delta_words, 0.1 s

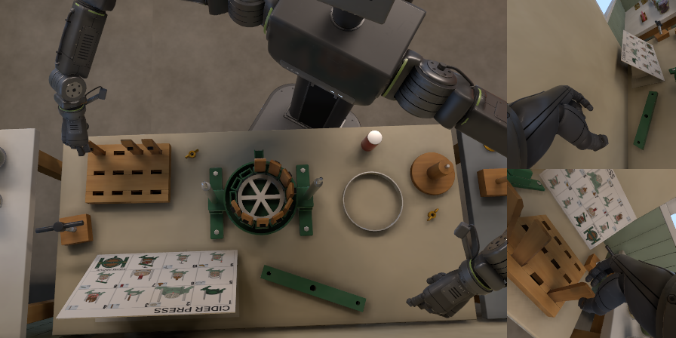R -471 1166 327, -22 98 -2, 10 0 -100, 28, tips 13 19 104, 20 59 105, 6 59 106, -8 33 56, -18 33 50. L 337 906 -59, -9 99 -7, 76 11 64, 32, tips 13 -9 104, 13 -70 106, 5 -36 62, -9 -34 56, -18 -32 50. Base. Camera 2048, 0 98 21, 100 0 0

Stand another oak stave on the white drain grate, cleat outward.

R down 19 tipaway 0t500500500i500500500m500500500r500500499l500500500 L right 0 open 1t500500500m500500499r500500500l500500500 B500500500
